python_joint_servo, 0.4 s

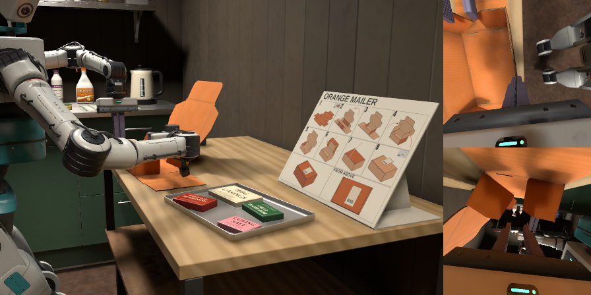R joints 23 55 -32 92 146 -64 88, 455 -149 942, 11 99 -5, -99 11 0, 34. L joints 100 23 -102 107 100 -70 -13, 387 7 886, -3 -17 -98, -100 9 2, 3. Torso joints 322. Base. Camera -113 -1413 1169, 53 83 -19, 84 -54 0
right.servo_j([0.407, 0.960, -0.565, 1.605, 2.549, -1.119, 1.544])
right.gripper.move(0.034)
left.servo_j([1.741, 0.398, -1.776, 1.872, 1.738, -1.224, -0.222])
left.gripper.move(0.003)
torso.move(0.322)
base.move(0.000, 0.000, 0.000)

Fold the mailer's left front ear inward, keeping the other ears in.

right.servo_j([0.405, 0.961, -0.562, 1.603, 2.551, -1.119, 1.542])
right.gripper.move(0.090)
left.servo_j([1.736, 0.433, -1.775, 1.868, 1.743, -1.235, -0.284])
left.gripper.move(0.000)
